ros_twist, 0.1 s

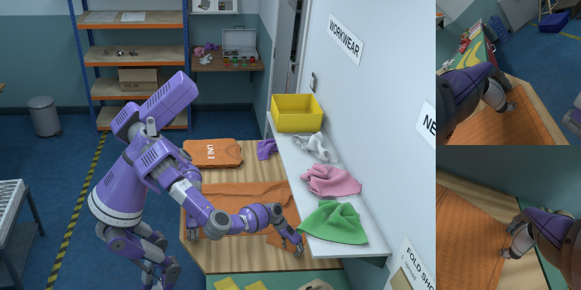R 524 -510 796, 0 0 -100, 55 -84 0, 41, tips 15 18 124, 21 75 125, 4 74 125, -13 76 121. L 158 -228 795, 0 0 -100, 42 91 0, 34, tips 15 -22 124, 21 -71 125, 4 -71 125, -13 -71 121. Base. Camera -313 -1389 2141, 38 73 -56, 89 -46 1

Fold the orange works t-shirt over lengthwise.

right_twist: {linear: {x: 0.000, y: 0.000, z: 0.000}, angular: {x: 0.00, y: 0.00, z: 0.00}}
right_gripper: {position: 0.032}
right_thumb: {thumb_x: 0.000, thumb_y: 0.000, thumb_z: 0.000}
right_index: {index_x: 0.000, index_y: 0.000, index_z: 0.000}
right_middle: {middle_x: 0.000, middle_y: 0.000, middle_z: 0.000}
right_ring: {ring_x: 0.000, ring_y: 0.000, ring_z: 0.000}
left_twist: {linear: {x: 0.007, y: 0.004, z: 0.002}, angular: {x: 0.00, y: 0.00, z: 0.00}}
left_gripper: {position: 0.025}
left_thumb: {thumb_x: 0.000, thumb_y: -0.012, thumb_z: 0.003}
left_index: {index_x: 0.000, index_y: 0.000, index_z: 0.000}
left_middle: {middle_x: 0.000, middle_y: 0.000, middle_z: 0.000}
left_ring: {ring_x: 0.000, ring_y: 0.000, ring_z: 0.000}
cmd_vel: {linear: {x: 0.000, y: 0.000}, angular: {z: 0.00}}
